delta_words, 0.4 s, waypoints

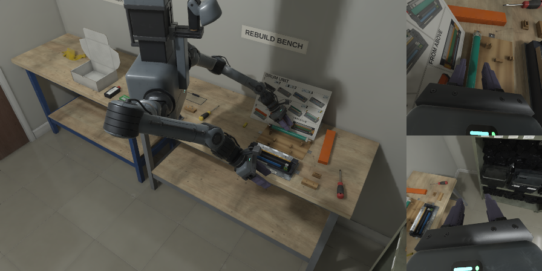R 211 892 748, 75 64 -13, -16 0 -99, 49. L 485 1244 1442, 62 67 -41, -56 0 -83, 38. Base. Camera 1316, -1 67 74, 100 2 0

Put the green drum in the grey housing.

R right 0 L right 9 down 32 near 6 B500500500
